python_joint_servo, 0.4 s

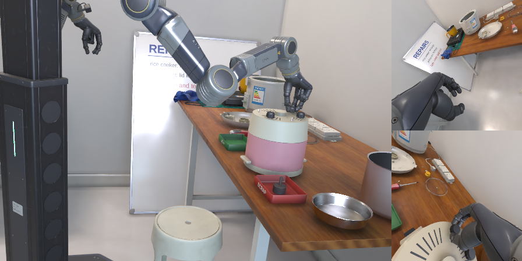R joints 69 50 -48 75 36 -72 3, 528 -530 209, 0 1 -100, 92 -38 0, 18, tips 15 31 124, 24 62 125, 6 65 125, -10 43 56, -22 42 51. L joints 60 33 -30 127 41 -115 -3, 386 310 313, 0 0 -100, -100 9 0, 23, tips 15 -28 124, 24 -66 126, 7 -66 125, -10 -40 66, -22 -39 60. Torso joints 637. Base. Camera -732 -883 460, 83 48 -28, 52 -85 9
right.servo_j([1.196, 0.876, -0.840, 1.303, 0.620, -1.256, 0.060])
right.gripper.move(0.018)
right.move_thumb(0.015, 0.031, 0.124)
right.move_index(0.024, 0.062, 0.125)
right.move_middle(0.006, 0.065, 0.125)
right.move_ring(-0.010, 0.043, 0.056)
right.move_little(-0.022, 0.042, 0.051)
left.servo_j([1.047, 0.584, -0.524, 2.225, 0.709, -2.015, -0.053])
left.gripper.move(0.023)
left.move_thumb(0.015, -0.028, 0.124)
left.move_index(0.024, -0.066, 0.126)
left.move_middle(0.007, -0.066, 0.125)
left.move_ring(-0.010, -0.040, 0.066)
left.move_little(-0.022, -0.039, 0.060)
torso.move(0.637)
base.move(0.000, 0.000, 0.000)

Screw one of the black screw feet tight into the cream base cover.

right.servo_j([0.943, 0.894, -0.805, 1.248, 0.064, -1.581, 1.034])
right.gripper.move(0.003)
right.move_thumb(0.016, 0.047, 0.119)
right.move_index(0.023, 0.054, 0.122)
right.move_middle(0.006, 0.055, 0.121)
right.move_ring(-0.010, 0.042, 0.056)
right.move_little(-0.021, 0.041, 0.051)
left.servo_j([1.048, 0.582, -0.524, 2.227, 0.709, -2.015, -0.053])
left.move_little(-0.021, -0.039, 0.060)
